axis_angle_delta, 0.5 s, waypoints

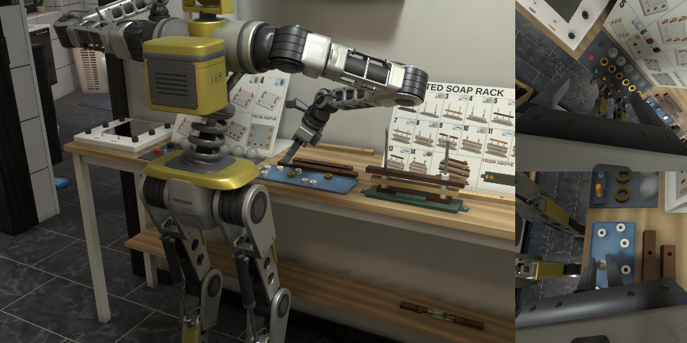R 282 -88 73, -14 54 -83, 97 25 0, 18. L 320 380 315, 0 0 -100, 48 -88 0, 110. Base. Camera -1189 -851 670, 80 47 -36, 50 -87 -4

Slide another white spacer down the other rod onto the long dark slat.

right position: 0.6 -16.0 10.9; rotation: 0.08 0.55 0.83 0.1; gripper: 1.5
left position: 0.0 0.0 0.0
base: 0.0 0.0 0.0
